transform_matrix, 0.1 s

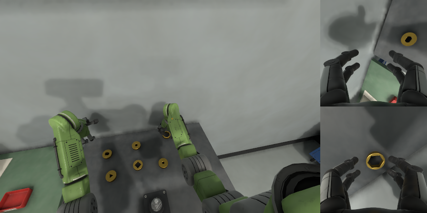R 615 -164 51, 13 1 -99, 63 78 9, 70, tips 18 -43 147, 18 42 147, -18 42 147, -18 -42 146. L 607 302 199, 49 10 -87, -82 -27 -50, 70, tips 18 43 147, 18 -43 146, -18 -43 146, -18 43 146. Base. Camera 115 -15 791, 71 -14 -69, -19 -98 0
right matrix: -0.769 0.625 0.131 0.615 0.632 0.775 0.012 -0.164 -0.094 0.092 -0.991 0.051; gripper: 0.070; thumb: 0.018 -0.043 0.147; index: 0.018 0.042 0.147; middle: -0.018 0.042 0.147; ring: -0.018 -0.042 0.146
left matrix: 0.284 -0.823 0.491 0.607 -0.957 -0.271 0.099 0.302 0.052 -0.498 -0.865 0.199; gripper: 0.070; thumb: 0.018 0.043 0.147; index: 0.018 -0.043 0.146; middle: -0.018 -0.043 0.146; ring: -0.018 0.043 0.146
base: 0.000 0.000 0.000

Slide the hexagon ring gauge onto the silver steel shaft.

right matrix: -0.901 0.427 0.075 0.622 0.429 0.903 0.011 -0.168 -0.063 0.042 -0.997 0.049; gripper: 0.069; index: 0.018 0.043 0.147; middle: -0.018 0.043 0.147; ring: -0.018 -0.043 0.146
left matrix: 0.284 -0.823 0.492 0.607 -0.957 -0.271 0.099 0.302 0.052 -0.499 -0.865 0.199; gripper: 0.071; thumb: 0.018 0.044 0.146
